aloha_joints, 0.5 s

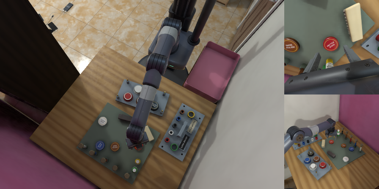R joints -8 75 22 6 75 -39, 757 123 64, 13 13 -98, -71 70 0, 72. Torso joints 472. Base. Camera 824 168 1116, -31 -14 -94, -44 90 1
[-0.140, 1.303, 0.380, 0.110, 1.313, -0.674, 0.65, 0.472, 0.000, 0.000, 0.000]

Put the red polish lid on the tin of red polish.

[-0.140, 1.351, 0.402, 0.113, 1.245, -0.682, 0.65, 0.472, 0.000, 0.000, 0.000]
